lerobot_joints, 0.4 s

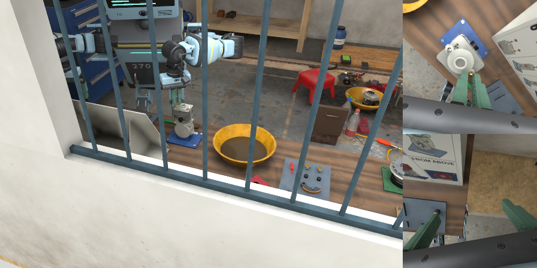R joints 140 54 -88 104 -76 103 -127, 495 -284 167, -1 -1 -100, 0 -100 1, 110. L joints 139 30 -89 84 103 -100 -107, 569 163 177, 0 0 -100, 30 -95 1, 9. Torso joints 305. Base. Camera 1686 266 846, -80 0 -60, 0 100 -1
{"right_j1.pos": 139.9, "right_j2.pos": 53.6, "right_j3.pos": -87.7, "right_j4.pos": 104.4, "right_j5.pos": -76.1, "right_j6.pos": 103.1, "right_j7.pos": -127.5, "right_grip.pos": 100, "left_j1.pos": 139.5, "left_j2.pos": 30.1, "left_j3.pos": -88.8, "left_j4.pos": 83.7, "left_j5.pos": 102.8, "left_j6.pos": -100.2, "left_j7.pos": -107.5, "left_grip.pos": 8, "t1.pos": 305.4, "forward.pos": 0.0, "left.pos": 0.0, "turn_left.pos": 0.0}

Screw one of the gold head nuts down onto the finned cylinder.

{"right_j1.pos": 139.8, "right_j2.pos": 53.6, "right_j3.pos": -87.8, "right_j4.pos": 104.4, "right_j5.pos": -76.2, "right_j6.pos": 103.0, "right_j7.pos": -127.5, "right_grip.pos": 100, "left_j1.pos": 139.8, "left_j2.pos": 30.2, "left_j3.pos": -89.5, "left_j4.pos": 83.6, "left_j5.pos": 103.2, "left_j6.pos": -99.8, "left_j7.pos": -115.3, "left_grip.pos": 22, "t1.pos": 306.3, "forward.pos": 0.1, "left.pos": 0.0, "turn_left.pos": 0.0}
